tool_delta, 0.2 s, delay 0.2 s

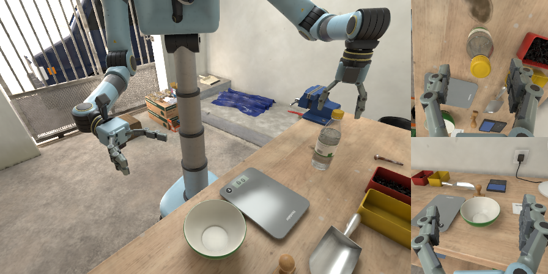R -146 298 386, 83 14 -53, -54 0 -84, 104. L 388 301 562, 0 100 -1, 84 -1 -54, 80. Camera 520, -2 56 83, 100 4 0

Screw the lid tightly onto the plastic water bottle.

R500500500 L499488452500500500500
